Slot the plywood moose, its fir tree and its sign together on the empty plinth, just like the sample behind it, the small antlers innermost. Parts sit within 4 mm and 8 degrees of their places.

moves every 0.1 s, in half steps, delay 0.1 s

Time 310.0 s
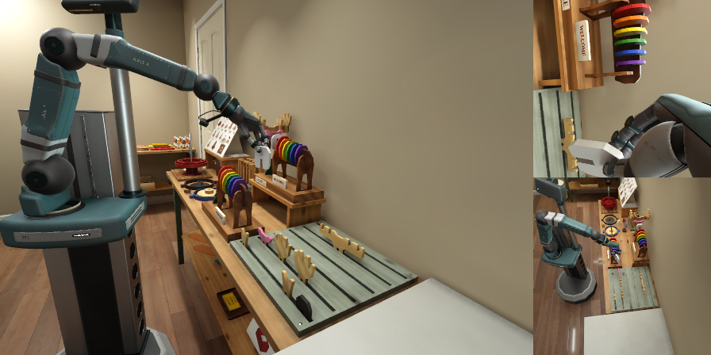C515 R498530447546579460565500576004t515536625i525554626m507556625e372467429

B512500525
R500500500 B516500533
B520501541
R498500500 B524501548
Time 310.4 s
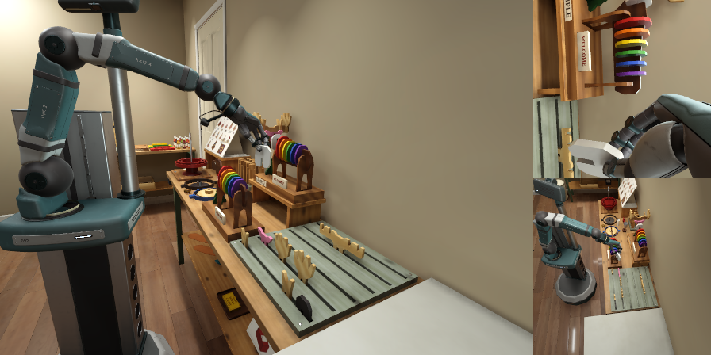C515 R498530454550579464558500581004t515536625i525554626m507556625e374467425

B527501553
R500500500 B530502560
B533502567
R500500502 B535502570
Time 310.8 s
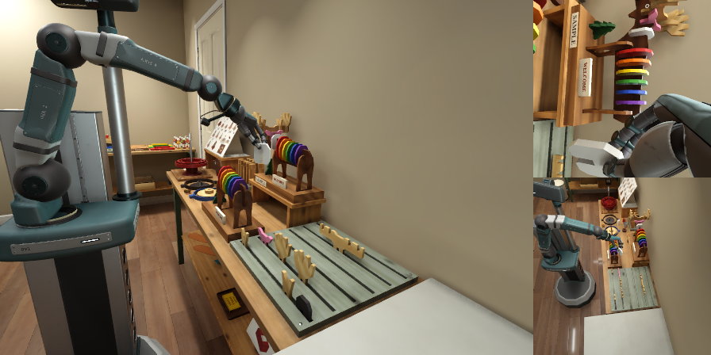C515 R496530469555579474543500590004t515536625i525554626m507556625e380467417

B537502573
B538503578
R499500502 B539503581
B539503580
